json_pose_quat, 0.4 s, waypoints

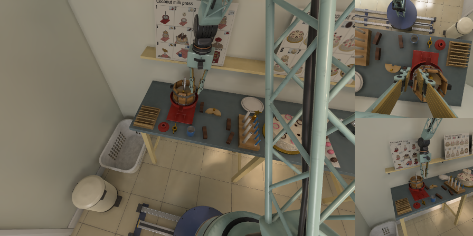R 716 268 235, -3 1 -100, 2 100 1, 25. Base. Camera 50 227 844, 58 13 -81, 22 -97 0
{"arm": {"position": [0.716, 0.268, 0.235], "rotation": [0.017, -0.012, -1.000, -0.004], "gripper": 0.025}, "base": [0.000, 0.000, 0.000]}

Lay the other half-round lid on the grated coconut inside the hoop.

{"arm": {"position": [0.754, 0.150, 0.135], "rotation": [0.000, -0.036, -0.999, -0.001], "gripper": 0.029}}
